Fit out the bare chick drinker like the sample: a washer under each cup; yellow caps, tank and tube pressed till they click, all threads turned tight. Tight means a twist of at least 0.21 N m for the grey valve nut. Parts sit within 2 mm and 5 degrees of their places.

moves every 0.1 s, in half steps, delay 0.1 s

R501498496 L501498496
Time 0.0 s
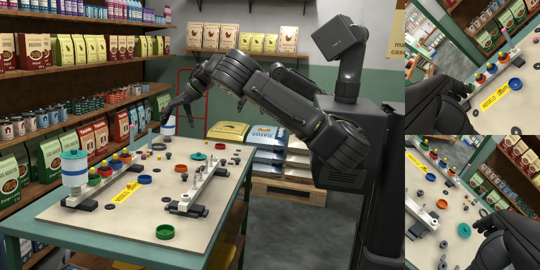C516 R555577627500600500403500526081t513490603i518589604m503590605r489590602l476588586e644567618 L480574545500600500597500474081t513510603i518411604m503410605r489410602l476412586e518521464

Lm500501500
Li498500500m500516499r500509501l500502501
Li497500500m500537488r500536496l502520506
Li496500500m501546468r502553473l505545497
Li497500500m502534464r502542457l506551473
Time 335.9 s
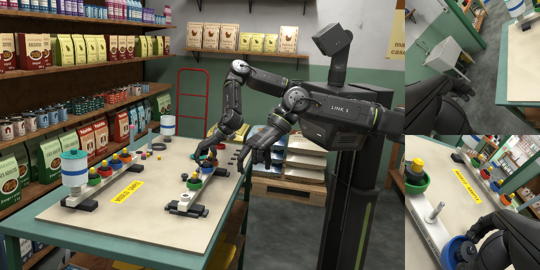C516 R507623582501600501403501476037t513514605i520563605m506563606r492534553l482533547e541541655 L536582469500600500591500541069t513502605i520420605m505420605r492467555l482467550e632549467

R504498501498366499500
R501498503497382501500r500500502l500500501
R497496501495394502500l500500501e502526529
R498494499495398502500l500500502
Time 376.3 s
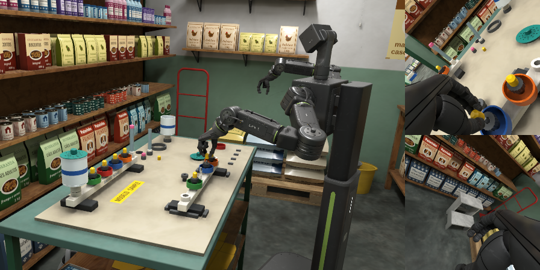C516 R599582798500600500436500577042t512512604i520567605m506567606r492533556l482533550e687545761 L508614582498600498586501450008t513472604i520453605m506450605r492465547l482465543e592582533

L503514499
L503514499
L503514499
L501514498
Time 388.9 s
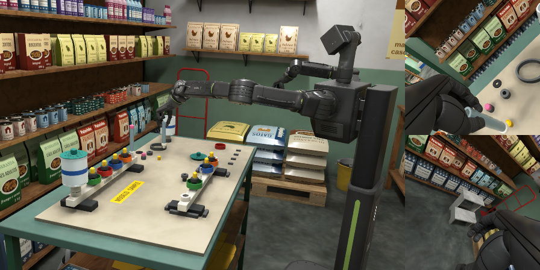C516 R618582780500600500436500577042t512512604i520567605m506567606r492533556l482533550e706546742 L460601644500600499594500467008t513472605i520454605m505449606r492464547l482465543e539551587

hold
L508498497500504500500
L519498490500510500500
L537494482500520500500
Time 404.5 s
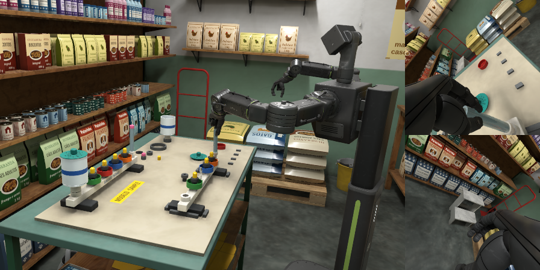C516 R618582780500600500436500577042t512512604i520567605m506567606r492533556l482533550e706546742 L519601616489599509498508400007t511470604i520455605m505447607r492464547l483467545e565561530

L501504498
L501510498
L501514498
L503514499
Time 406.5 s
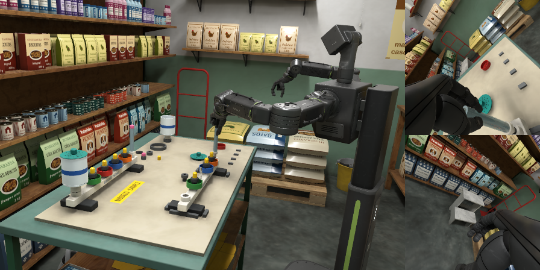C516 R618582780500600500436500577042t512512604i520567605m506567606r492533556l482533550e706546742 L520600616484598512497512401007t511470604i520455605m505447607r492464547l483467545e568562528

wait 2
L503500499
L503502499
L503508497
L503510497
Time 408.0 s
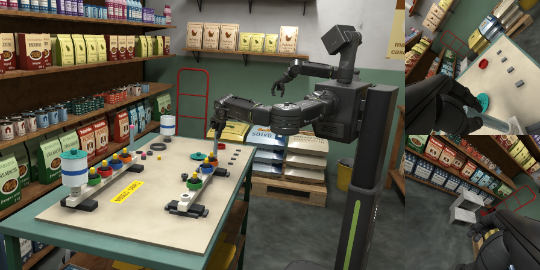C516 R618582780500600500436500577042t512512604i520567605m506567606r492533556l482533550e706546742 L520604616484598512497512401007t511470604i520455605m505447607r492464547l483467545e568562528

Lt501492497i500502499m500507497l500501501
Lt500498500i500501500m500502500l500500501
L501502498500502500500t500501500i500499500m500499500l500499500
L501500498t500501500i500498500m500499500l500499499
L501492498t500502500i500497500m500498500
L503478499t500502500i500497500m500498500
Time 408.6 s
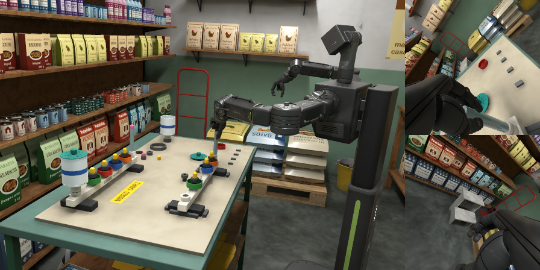C516 R618582780500600500436500577042t512512604i520567605m506567606r492533556l482533550e706546742 L520604616484598512497512401010t511472604i520453605m505445608r492464547l482467545e568562528

L503458499t501507500i500491500m500495499r500500501l500500501
L503444499499498502500t501511500i500487500m500492498r500502505l501501502
L502442501499490502500t501509500i500489500m500494498r500501504l501500504
L502450501500478500500t501505500i500493500m500498499r500501506
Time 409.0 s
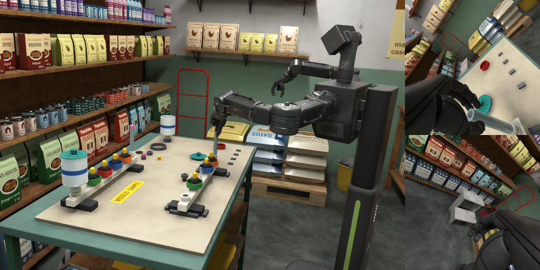C516 R618582780500600500436500577042t512512604i520567605m506567606r492533556l482533550e706546742 L520598616484598512497512401028t511480604i520442605m505438606r492465550l482468546e568561528

L502456501500466500500r500501504
L503454499502456501500l500500502
L503454499502454501500m501500500r500500502
L503456499502456501500
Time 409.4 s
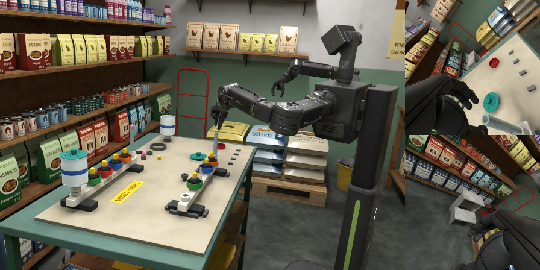C516 R618582780500600500436500577042t512512604i520567605m506567606r492533556l482533550e706546742 L520591616482598509515512402033t512483604i520438605m505437605r492466554l482467549e569561527

L502464501502462501500r500500501
L502472501500470500500
L502482501500482500500
hold
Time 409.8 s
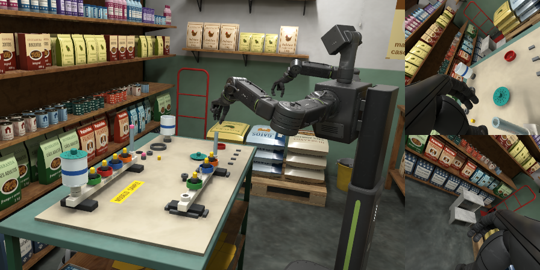C516 R618582780500600500436500577042t512512604i520567605m506567606r492533556l482533550e706546742 L520585616480598505535512407033t512483604i520438605m506437605r492466555l482467550e569561527

hold
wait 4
L503500499
L503502499
hold
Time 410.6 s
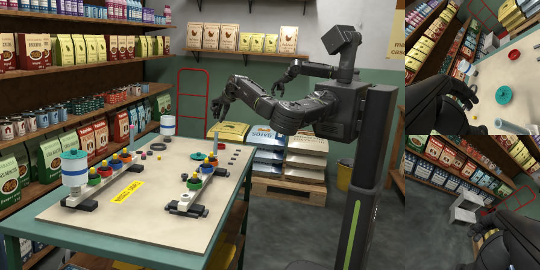C516 R618582780500600500436500577042t512512604i520567605m506567606r492533556l482533550e706546742 L520584616480598505537512408033t512483604i520438605m506437605r492466555l482467550e569561527

hold
hold
B500500499
B503501492
B508501479
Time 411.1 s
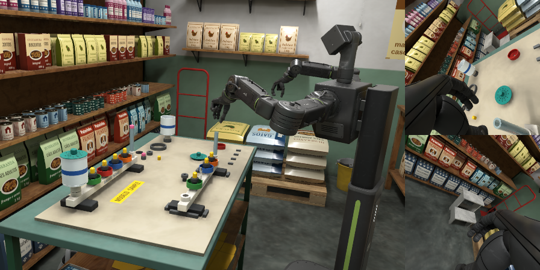C516 R619582780500600500436500577042t512512604i520567605m506567606r492533556l482533550e707546742 L520585617480598505536512408033t512483604i520438605m506437605r492466555l482467550e568561528

B514502463
L499500504 B520502449
B524503438
B527503429
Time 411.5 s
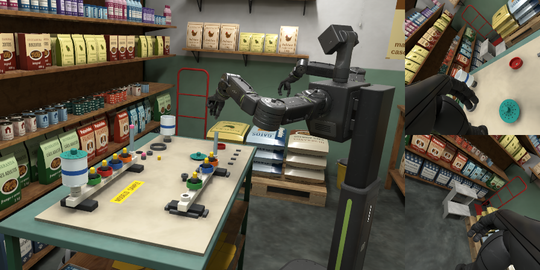C516 R634582788500600500447500585042t512512604i520567605m506567606r492533556l482533550e716546739 L514585640481598508524512404033t512483604i520438605m506437605r492466555l482467550e550561545

B528503425
B529503424
B528503427
B526503432
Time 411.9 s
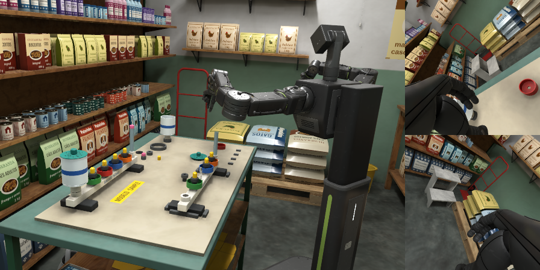C516 R661582797500600500466500594042t512512604i520567605m506567606r492533556l482533550e731546731 L512585677483598511503512401033t512483604i520438605m506437605r492466555l482467550e527561577

B522503442
B517503455
B511502469
B505501485
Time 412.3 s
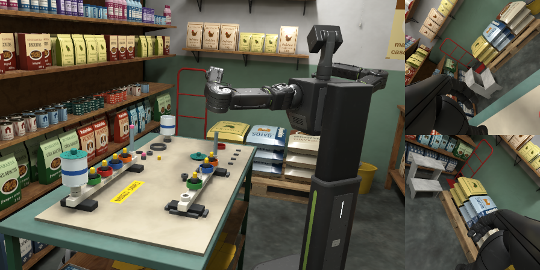C516 R679582799500600500480500598042t512512604i520567605m506567606r492533556l482533550e739546724 L515585702485598513489512401033t512483604i520438605m506437605r492466555l482467550e516561600

hold
hold
hold
hold
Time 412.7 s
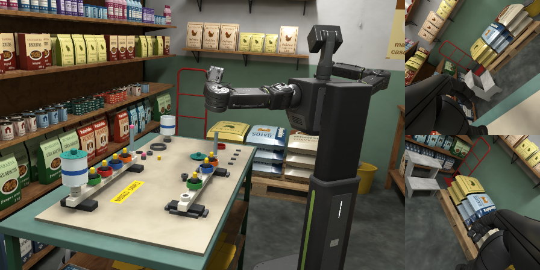C516 R680582799500600500480500598042t512512604i520567605m506567606r492533556l482533550e740546724 L516584702485598514488512401033t512483604i520438605m506437605r492466555l482467550e516561601

hold
hold
hold
hold
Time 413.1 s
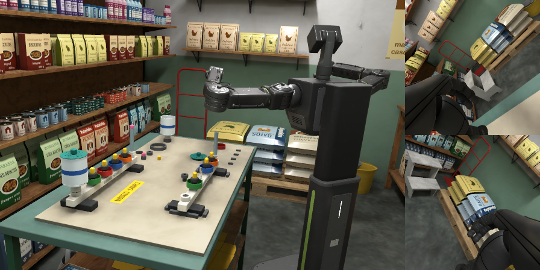C516 R680582799500600500480500598042t512512604i520567605m506567606r492533556l482533550e739546724 L516585702485598514488512401033t512483604i520438605m506437605r492466555l482467550e516561601

Lt501501501i500499501
Lt501505501i499494501m499507496
Lt500514501i496485501m499518485
Lt500521499i495478499m499525468
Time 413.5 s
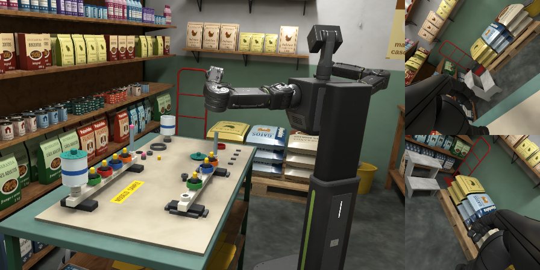C516 R680582799500600500480500598042t512512604i520567605m506567606r492533556l482533550e739546724 L516585702485598514488512401038t513489605i519430606m505447599r492466555l482467550e516561601

Lt500521498i495481497m500516468
Lt500514498i498489498m500505477
Li497496499m501502491
Li498499500m501501495
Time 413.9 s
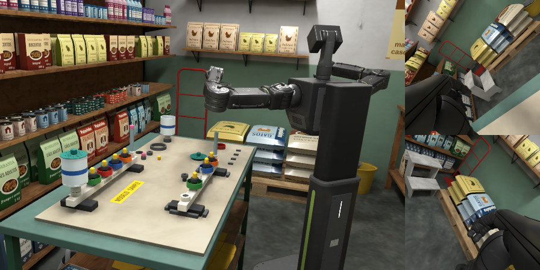C516 R680582799500600500480500598042t512512604i520567605m506567606r492533556l482533550e739546724 L516585702485598514488512401061t512510603i514411604m505463566r492466555l482467550e516561601

Lm501501496
L497502497500498500500t500492501i500504501m500500497
L488506493501492498500t500489498i500509500
L475514488499482497500t500488493i500511495
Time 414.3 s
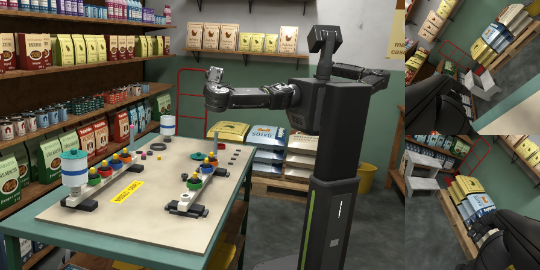C516 R680582799500600500480500598042t512512604i520567605m506567606r492533556l482533550e739546724 L515585702485598514490512401051t513503604i513416605m505464562r492466555l482467550e516561601

L460522482498472495500t500488487i500513488
L447528477498464493500t501492495i500507497
L435534473498456493500t500501499i500499499
L430536471499452491500t500499497i500502495
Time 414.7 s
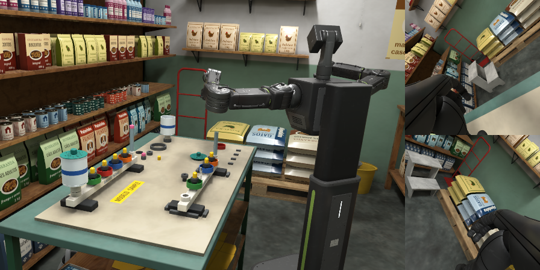C516 R680582799500600500480500598042t512512604i520567605m506567606r492533556l482533550e739546724 L507589699486599510508511401035t513493596i513427599m505464562r492466555l482467550e517561598

L426540469499450491500t499499499i500502498
L424540469499450491500t499501499i500499499
L424540469499450491500t500499498i500500498
L424540469501450492500t500498500i500503498r500500499
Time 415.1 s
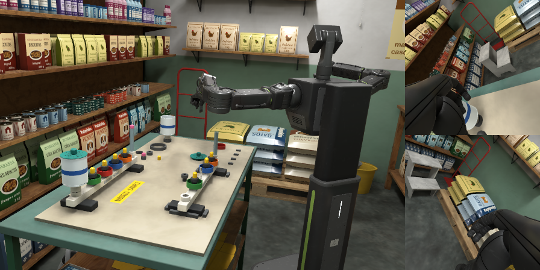C516 R680582799500600500480500598042t512512604i520567605m506567606r492533556l482533550e739546724 L495596694490599506535509407034t513493594i513428595m505464562r492466555l482467550e518562596

L426540469501450492500t500500499i500500499r499500500
L426540469501450492500t500499499i500499500r500500501
L426540469503450493500t500496498i500503499m500500499r500500499l500500499
L424540469503450493500t500499499i500500499m500499500r501500500l500500501
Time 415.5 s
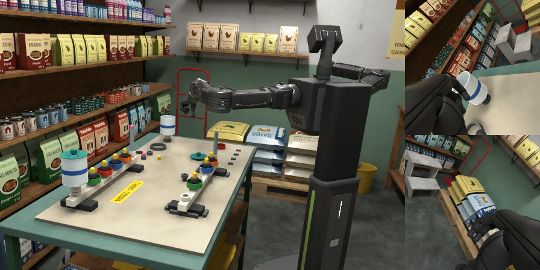C516 R680582799500600500480500598042t512512604i520567605m506567606r492533556l482533550e739546724 L483603690494600505560507420031t513490592i513430593m505464562r492466555l482467550e518561596

L424540469505450493500t500498500i500503500m500500499r500500499l500500499
L424540469505450493500t500502500i500499499m500500501r500500501l500500501
L426540469505450493500t500502499
L427540467505450493500
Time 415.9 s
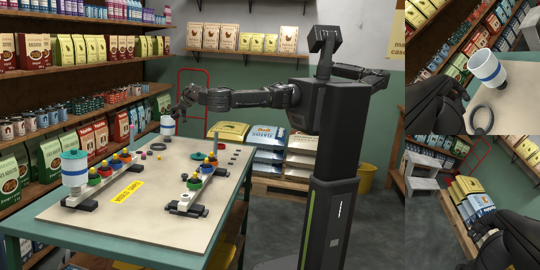C516 R680582799500600500480500598042t512512604i520567605m506567606r492533556l482533550e739546724 L471609685497600506580506440031t513490592i513431592m505463562r492466556l482467550e517561598

L427540467507450494500
L427540467507450494500
L426538469508450495500
L427538467508450497500
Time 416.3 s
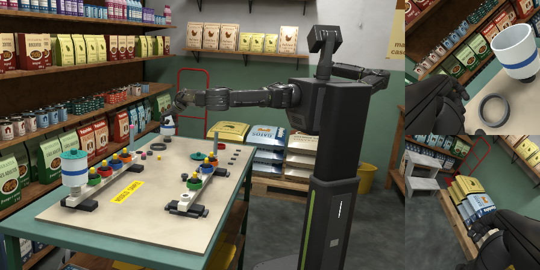C516 R680582799500600500480500598042t512512604i520567605m506567606r492533556l482533550e739546724 L459616680499600509594504465032t513491591i513430592m505463563r492466556l482467551e516562601

L427540467508450497500
L427540467508450497500
L426540469508450497500
L426538469509448499500
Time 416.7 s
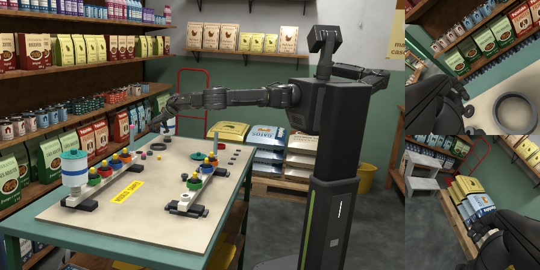C516 R680582799500600500480500598042t512512604i520567605m506567606r492533556l482533550e739546724 L447623675499599513600502492032t513491591i513430592m505463563r492466556l482467551e513562607

L429540468509448499500
L431538469509450499500
L434538470509454499500e484508564
L439532474508458501500
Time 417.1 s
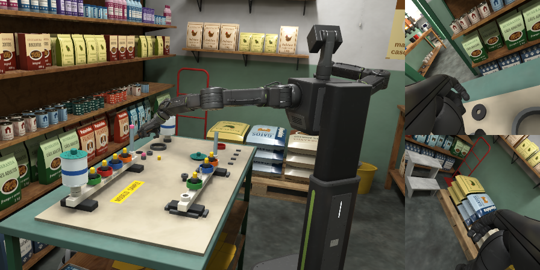C516 R680582799500600500480500598042t512512604i520567605m506567606r492533556l482533550e740546724 L435629671496598517598500520032t513491591i513430592m505463563r492466556l482467551e511564616

L450526479506466502500
L465518484504474501500
L480510490
hold
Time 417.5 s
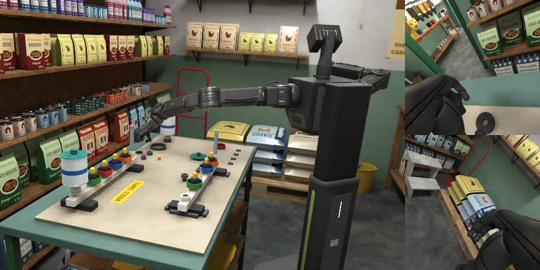C516 R680582799500600500480500598042t512512604i520567605m506567606r492533556l482533550e740545724 L428633668493598519593499536032t513491591i513430592m505463563r492466556l482467551e510565623

hold
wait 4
L502496501
hold
hold
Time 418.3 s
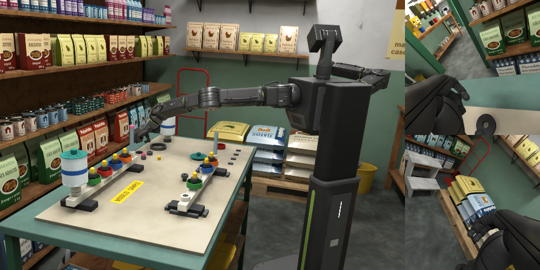C516 R680582799500600500480500598042t512512604i520567605m506567606r492533556l482533550e740545724 L427633668493598519593500536032t513491591i513430592m505463563r492466556l482467551e510566624

hold
L501518498
L501540498
L501556498
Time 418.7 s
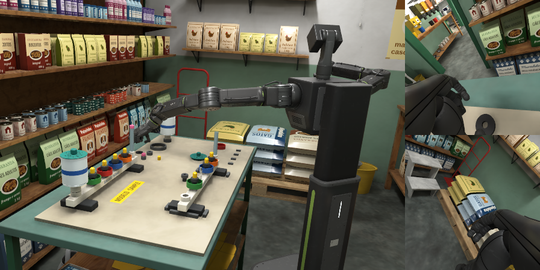C516 R680582799500600500480500598042t512512604i520567605m506567606r492533556l482533550e740545724 L427636668493598519593500536032t513491591i513430592m505463563r492466556l482467551e510567625

L501558498502500501500
L501548498
L501536498
hold
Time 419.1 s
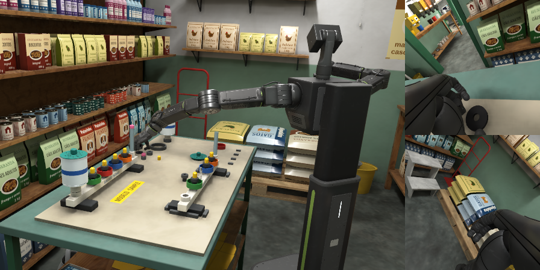C516 R680582799500600500480500598042t512512604i520567605m506567606r492533556l482533550e740545724 L427644668493598520593500536032t513491591i513430592m505463563r492466556l482467551e510570629

L503508499
hold
hold
Lt500497499i500502499
Lt500495499i500505499
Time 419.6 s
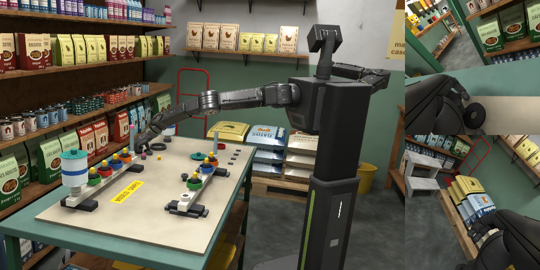C516 R680582799500600500480500598042t512512604i520567605m506567606r492533556l482533550e740545724 L427645668493598520593500536031t513490591i513431592m505463563r492466556l482467551e510571630

hold
Lt501495500i501505500
Li501505500
L501498498500502500500i501505500
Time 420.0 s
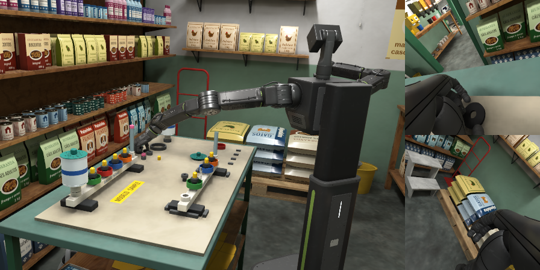C516 R680582799500600500480500598042t512512604i520567605m506567606r492533556l482533550e740545724 L427646668493598520593500536022t514485590i514437591m505463563r492466556l482467551e510571630

Lt500498500i500505500
Li500505500
Lt500502500i500501500
L503498499500502500500t500499499i500502499m500500499r500500499l500500499
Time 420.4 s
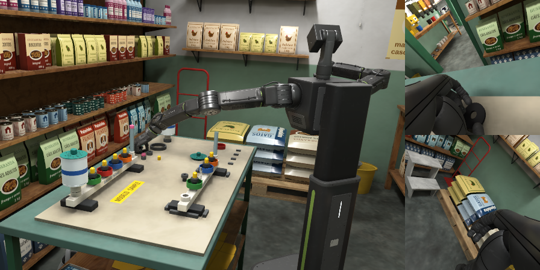C516 R680582799500600500480500598042t512512604i520567605m506567606r492533556l482533550e740545724 L427645668493598520593500536020t514484591i514441592m505463563r492466556l482467551e510571630

Lt500497499i500503499m500500497r500500497l501500498
hold
L503490499t500496499i500505499m500500497r500500497l501500498
L503476499500502500500i501505499m500500497l501500498
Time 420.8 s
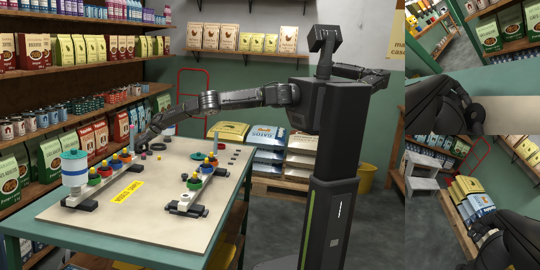C516 R680582799500600500480500598042t512512604i520567605m506567606r492533556l482533550e740545724 L427645668493598520594500535018t514483590i514441591m505463559r492466553l483467548e510571629

L501450498500510500500t500497499r500500498l500500498
L501424496499518502500m500500497r500500498l500500498
L501396496499528502500
L501374498502534501500
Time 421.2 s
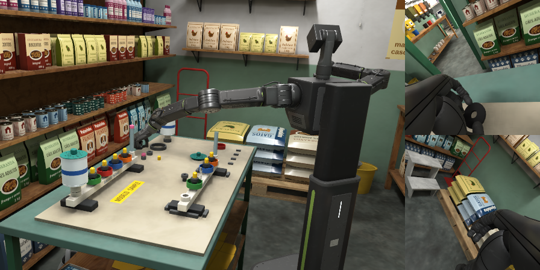C516 R680582799500600500480500598042t512512604i520567605m506567606r492533556l482533550e740545724 L427635668494598520596500527018t514482591i514441592m505463556r492466551l482467546e510567623

L501360498500540500500m500499498r500499498l500499499
L501354498500542500500
L501354498500542500500
L501354498501542498500
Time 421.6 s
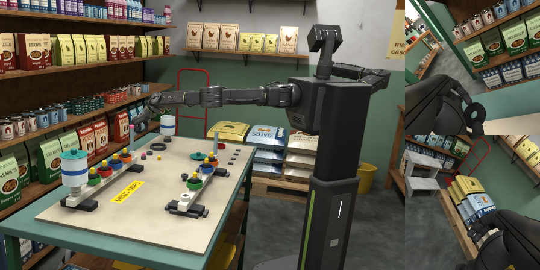C516 R680582799500600500480500598042t512512604i520567605m506567606r492533556l482533550e740545724 L427613668499598520600500505018t514482591i514441592m505462554r492466549l482466545e511561615

L503362499501540498500r499499499l500499499
L503372499500538500500
L503394499502530501500
L503416499502524501500
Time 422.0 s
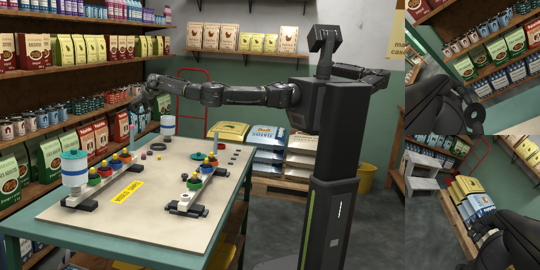C516 R680582799500600500480500598042t512512604i520567605m506567606r492533556l482533550e740545724 L427592668503598520599500484018t514482591i514441592m505462554r491465548l482465544e511558614

L503448499
L503474499500508500500
hold
hold
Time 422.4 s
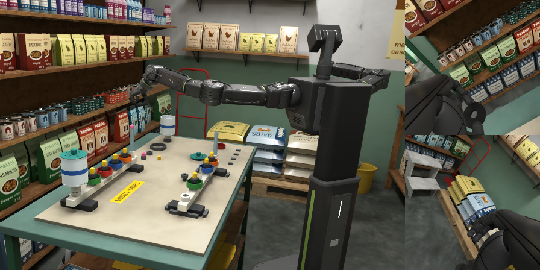C516 R680582799500600500480500598042t512512604i520567605m506567606r492533556l482533550e740545724 L427586668505598521598500478018t514482591i514441592m505462554r491465548l482465544e511557615

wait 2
B500501504
B499503511
B499505519
B498507527
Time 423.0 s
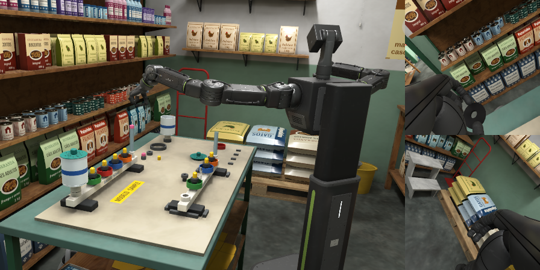C516 R676582800500600500478500598042t512512604i520567605m506567606r492533556l482533550e736545726 L426585663504598520598500480018t514482591i514441592m505462554r491465548l482465544e511557611

B498509534
B497511542
B497513549
B497515556
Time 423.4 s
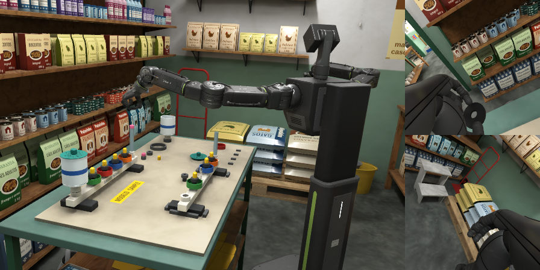C516 R656582800500600500468500595042t512512604i520567605m506567606r492533556l482533550e722545733 L421586638502598521600500490018t514482591i514441592m505462554r491465548l482465544e511557594

B496516562
B496517567
B495519572
B495520577
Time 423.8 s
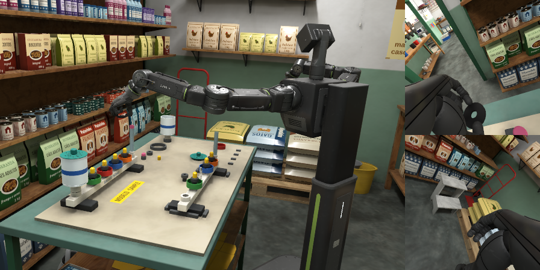C516 R621582795500600500452500588042t512512604i520567605m506567606r492533556l482533550e697545742 L419586594498598521600500508018t514482591i514441592m505462554r491465548l482465544e516557565

B494521581
B494521584
B494522585
B494523587
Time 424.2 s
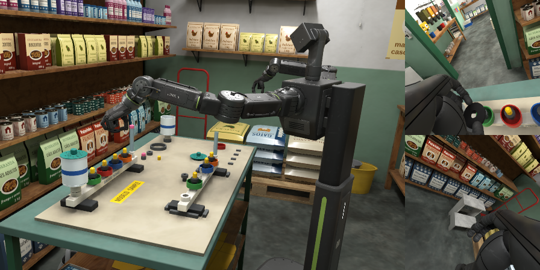C516 R578582780500600500433500574042t512512604i520567605m506567606r492533556l482533550e664545746 L428586538494598520595500531018t514482591i514441592m505462554r491465548l482465544e530557532

B494523588
L503498499 B493523589
B493523588
B494523586
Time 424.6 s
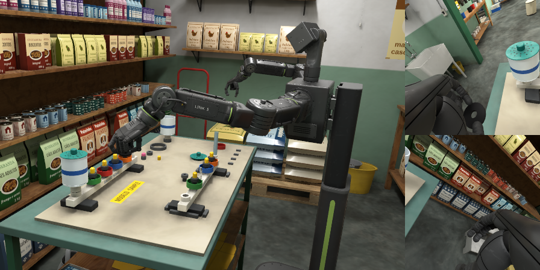C516 R537582753500600500416500555042t512512604i520567605m506567606r492533556l482533550e628545742 L453586481489598518584500554018t514482591i514441592m505462554r491465548l482465544e553557500

B494522584
B494521582
B494520578
B495518573
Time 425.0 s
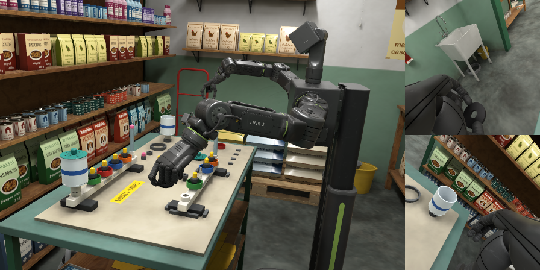C516 R505582718500600500406500533042t512512604i520567605m506567606r492533556l482533550e597545730 L489586434485598515569500573018t514482591i514441592m505462554r491465548l482465544e580557477

B496517568
B496516563
B496515557
B497514551
